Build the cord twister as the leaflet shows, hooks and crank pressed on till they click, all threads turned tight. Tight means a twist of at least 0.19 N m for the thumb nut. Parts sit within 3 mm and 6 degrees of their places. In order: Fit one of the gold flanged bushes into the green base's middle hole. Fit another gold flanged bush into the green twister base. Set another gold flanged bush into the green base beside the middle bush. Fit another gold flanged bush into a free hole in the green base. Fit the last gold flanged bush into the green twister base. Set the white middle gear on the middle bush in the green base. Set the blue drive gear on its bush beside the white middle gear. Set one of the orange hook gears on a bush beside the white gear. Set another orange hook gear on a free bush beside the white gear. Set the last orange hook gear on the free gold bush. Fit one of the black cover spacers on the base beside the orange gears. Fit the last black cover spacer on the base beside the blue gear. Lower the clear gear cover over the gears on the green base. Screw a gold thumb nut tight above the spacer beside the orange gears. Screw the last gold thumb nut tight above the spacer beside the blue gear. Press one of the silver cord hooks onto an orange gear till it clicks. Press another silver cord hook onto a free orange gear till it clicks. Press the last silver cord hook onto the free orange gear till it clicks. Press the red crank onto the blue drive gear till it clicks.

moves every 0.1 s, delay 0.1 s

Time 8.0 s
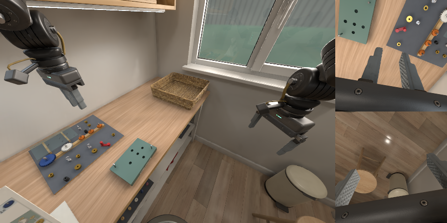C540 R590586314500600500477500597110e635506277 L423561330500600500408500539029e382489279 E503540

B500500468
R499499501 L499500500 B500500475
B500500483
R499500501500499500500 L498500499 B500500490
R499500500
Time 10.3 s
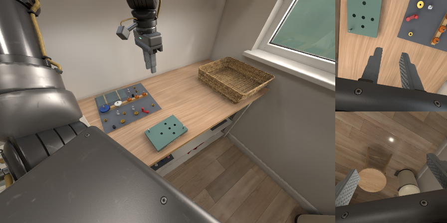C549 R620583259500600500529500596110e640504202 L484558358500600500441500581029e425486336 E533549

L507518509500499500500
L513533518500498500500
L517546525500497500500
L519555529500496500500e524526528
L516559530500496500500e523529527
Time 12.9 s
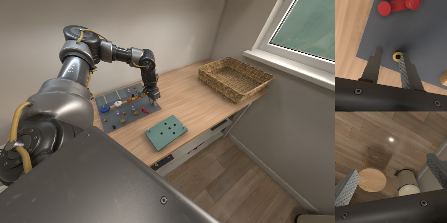C549 R620584259500600500529500596110e640504202 L477633383500600501431499572029e425538363 E533549

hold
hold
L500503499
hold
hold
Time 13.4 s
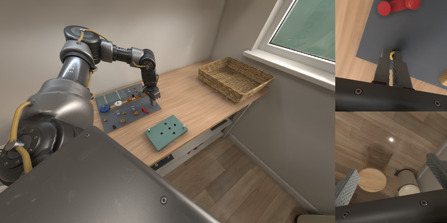C549 R620584259500600500529500596110e640504202 L477633383500600501431499572007e425538363 E533549

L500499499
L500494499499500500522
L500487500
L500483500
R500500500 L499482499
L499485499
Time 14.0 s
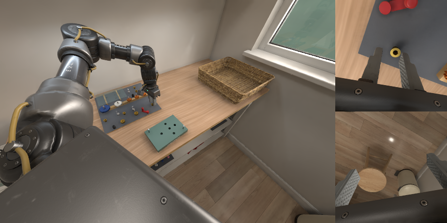C549 R620583259500600500529500596110e640504202 L476629383500600500431500572029e425536362 E533549

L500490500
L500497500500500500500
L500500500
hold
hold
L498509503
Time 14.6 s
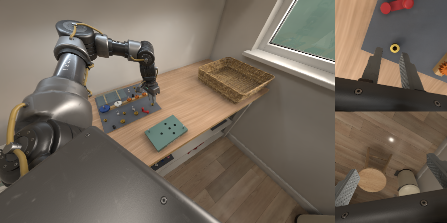C549 R620584260500600500529500596110e640504202 L476625383500600500431500572029e424534362 E533549

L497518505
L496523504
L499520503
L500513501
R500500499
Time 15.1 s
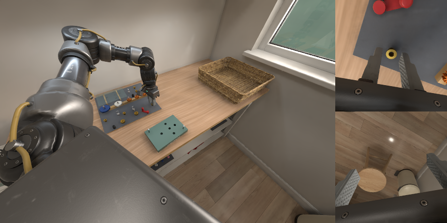C549 R620584259500600500529500596110e640504202 L475633384500600500431500572029e424538362 E533549

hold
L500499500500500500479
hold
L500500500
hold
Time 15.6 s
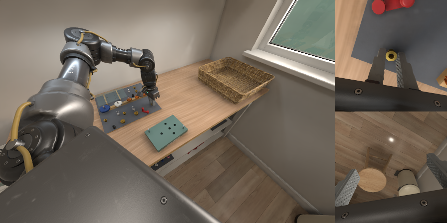C549 R620584259500600500529500596110e640504202 L475634384500600500430500572017e425539363 E533549

hold
hold
L500491500e498491498
L501479499500501500500
L504463493500504500500
L509454484500508500500
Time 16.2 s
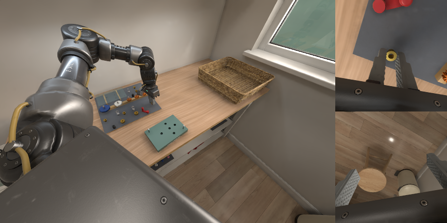C549 R620583259500600500529500596110e640503202 L475630384500600500431500572016e424536362 E533549

L519465466500518500500
L529483450500527500500e517482500
L534496441500532501500
L535499439499532500500
R500500500 L535501437499533500500
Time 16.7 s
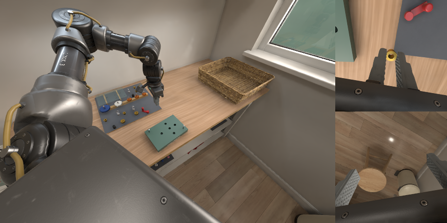C549 R620583259500600500529500596110e640504202 L488616363500600501465499594016e433525362 E533549

L535502438499533500500
L531509446499529500500e553497502
L524517457499522500500
L515522473499514500500
L507521487499507500500
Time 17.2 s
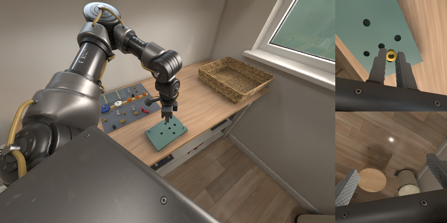C549 R620584260500600500529500596110e639504202 L502621337500600501512499599016e456526363 E533549

L502514497
hold
R500500499
hold
hold
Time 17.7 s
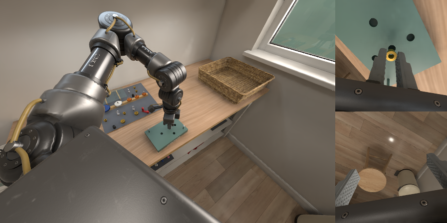C549 R620583259500600500529500596110e640504202 L504626335500600500515500599016e458529364 E533549

L500504501
L499509501
L499511500
L499510500
L500506500
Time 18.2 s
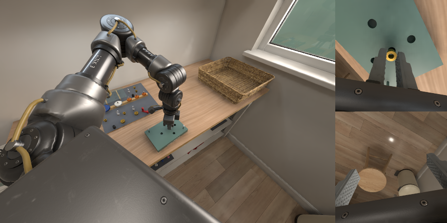C549 R620583259500600500529500596110e640504202 L504628335500600500515500599016e458531364 E533549

hold
L500502500
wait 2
L500501501
L500501502
hold
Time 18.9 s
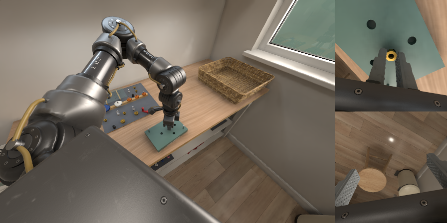C549 R620584259500600500529500596110e640504202 L504629336500600500515500599016e458532365 E533549

hold
hold
hold
L499502500
L499504499500500499510
hold
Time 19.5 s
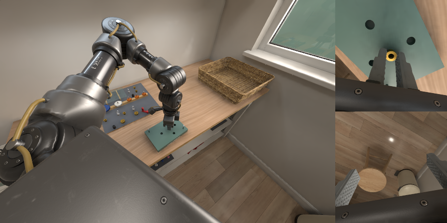C549 R620583259500600500529500596110e640504202 L503630336500600500515500599016e458533365 E533549

L500501500500500500500
hold
R500500500
hold
hold
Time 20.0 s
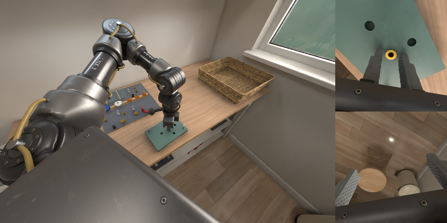C549 R620584259500600500529500596110e640504202 L503631336500600500515500599026e458534365 E533549

L499492500
L497484502500498500503
L484482515500492500500
L468488530500484500500e452492498
L456493541500478500500e436497497
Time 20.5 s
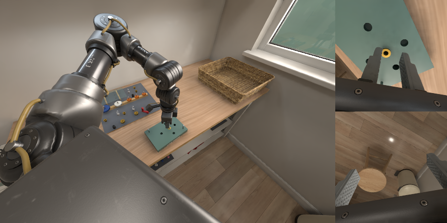C549 R620584260500600500529500596110e639504202 L499625340500600500508500600029e453530365 E533549

L451497545500476500500e432503494
L450498546500475500500e435507490
L451498546500475500500e442509487
L453498544500477501500e450507486
L456498541501478501500e459506486
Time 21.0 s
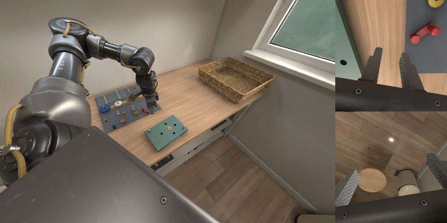C549 R620584259500600500529500596110e640504202 L475624362501600499466501594029e421532360 E533549

L466499531501483501500
L478499520501489500500
L490500510
hold
L501500500500500501500
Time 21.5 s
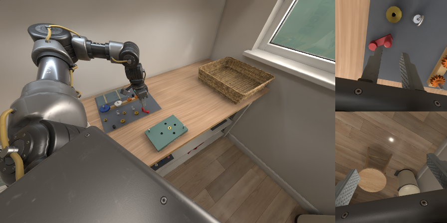C549 R620583259500600500529500596110e640503202 L462623374501600500447500585029e408534355 E533549

R500500500
hold
B500500504
B500500519
L499499500 B500500538
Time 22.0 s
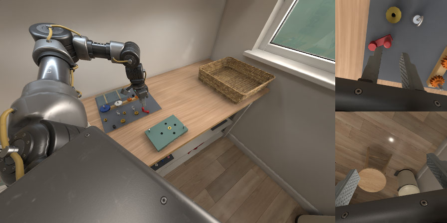C549 R620583260500600500529500596110e639503202 L462623374500600500447500585029e408534356 E533549

L497500500 B500500553
R497499502 B500500556
R498499502 B500500550
B500500536
R502501498 B500500517
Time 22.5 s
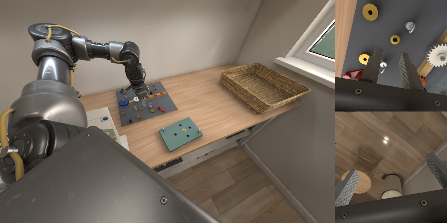C549 R620583260500600500529500596110e640503202 L462623374500600500447500585029e408534355 E533549

R503501497 L503499499
hold
hold
hold
hold
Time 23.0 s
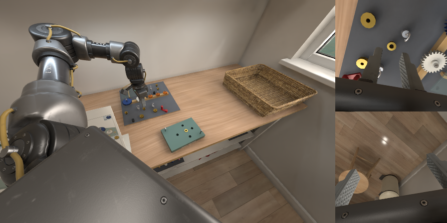C549 R620583260500600500529500596110e639503202 L462623374500600500447500585029e408534356 E533549

L500505500
L501511500
L500518501
L500522501
L500521501
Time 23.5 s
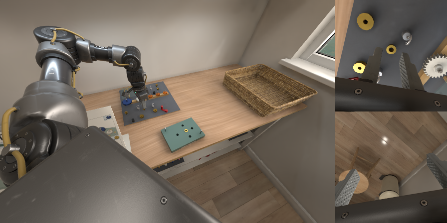C549 R620583260500600500529500596110e639503202 L462628374500600500447500585029e409536356 E533549

L500515500
L500508500
hold
hold
L500499500500500500479
hold
